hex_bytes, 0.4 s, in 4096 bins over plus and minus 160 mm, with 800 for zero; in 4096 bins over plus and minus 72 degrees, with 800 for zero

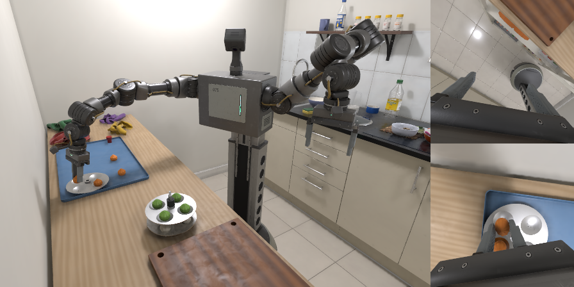R -588 573 961, -12 98 -16, -79 0 61, 30. L 346 324 730, 0 100 0, -82 0 57, 110. Base. Camera 643, 0 39 92, 100 0 0

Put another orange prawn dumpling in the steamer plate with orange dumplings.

7E480C8AE800800800BFA800800800800800800000800800800
